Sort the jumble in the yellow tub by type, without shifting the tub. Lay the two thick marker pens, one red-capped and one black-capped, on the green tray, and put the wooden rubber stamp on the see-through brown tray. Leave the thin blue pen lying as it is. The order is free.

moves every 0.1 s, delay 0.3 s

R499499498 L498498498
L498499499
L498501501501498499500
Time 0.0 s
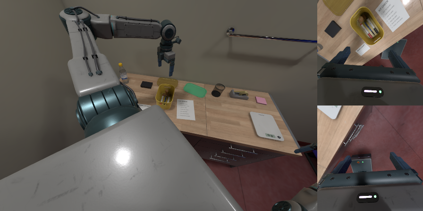C553 R675639268500600500553500415110e603618223 L511604394500600500553500415110e423538371

R500499499 L498506506503495499500
L498513511504491498500
L498520517506488497500
L499527522507484495500e495553501
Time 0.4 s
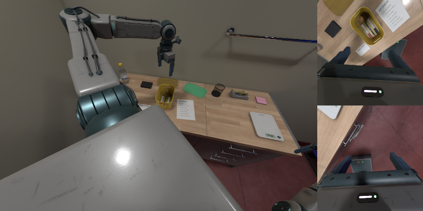C553 R674639268500600500553500415110e603618223 L511604394500600500554500416110e423538371

L500532525509480494500e496567500
L501536526510477494500
L503540526510474494500
L505541523510473493500
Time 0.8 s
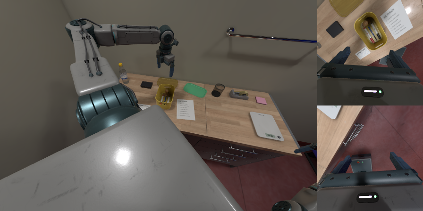C553 R675639268500600500553500415110e603618223 L511611400503600506564503424110e422547371

L508542520509473493500
L509540516509474493500
L510537512508475494500
L510533508506478495500
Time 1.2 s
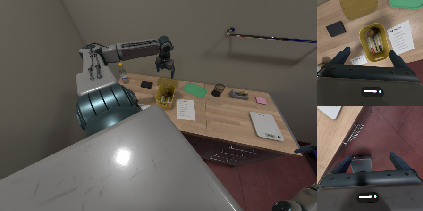C553 R675639268500600500553500415110e604618222 L512623408507598517583504444110e422569370

L509527505505481495500
L507520502504486496500
L505512500503491497500
L502505499502495499500
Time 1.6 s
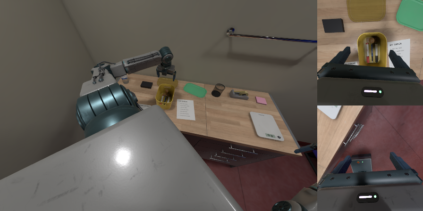C553 R675639268500600500553500415110e603618222 L515635413507596526595502467110e427590366

hold
L500499499
hold
hold
